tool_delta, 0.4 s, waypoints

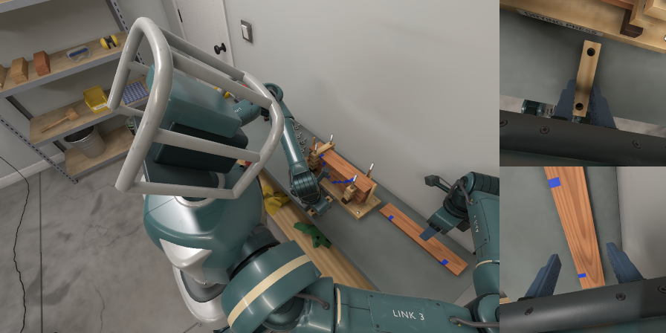R 456 679 287, 0 100 0, 84 0 54, 66. L 155 728 406, 29 94 19, 55 -1 -83, 21. Base. Camera 750, -8 76 64, 99 11 0

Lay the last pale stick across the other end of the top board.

R500500500 L552502364500500500479
